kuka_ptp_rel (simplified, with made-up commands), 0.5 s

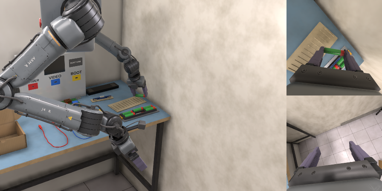R joints -55 6 24 131 -39 -36 -156, 218 -317 203, 53 11 -84, 16 -99 -3, 94. L joints 2 52 -36 88 -27 -44 -51, 412 429 80, 33 19 -93, 82 -55 18, 64. Torso joints 658. Base. Camera -37 -1276 969, 24 86 -45, 97 -24 6

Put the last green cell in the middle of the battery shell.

R: PTP_REL {A1 0.01, A2 0.01, A3 0.02, A4 0.04, A5 -0.04, A6 -0.03, A7 0.05}
L: PTP_REL {A1 0.45, A2 -25.21, A3 21.56, A4 -6.23, A5 -23.64, A6 -25.38, A7 35.96}
L: GRIP(54.0)
